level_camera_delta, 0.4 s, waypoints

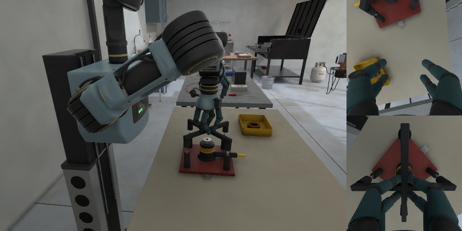R 114 343 715, 0 100 0, 80 0 60, 6, tips 18 -11 130, 19 12 130, -19 11 131, -19 -11 130. L 170 279 935, -1 100 0, -89 0 46, 70, tips 18 43 131, 19 -43 131, -19 -43 131, -19 43 131. Base. Camera 474, -1 38 93, 100 2 0

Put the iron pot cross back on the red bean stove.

R499502500500499500494t500523487i500465475m500465476r500533477 L500500499500500500499t500500500i500500500m500500500r500500500 B500500500
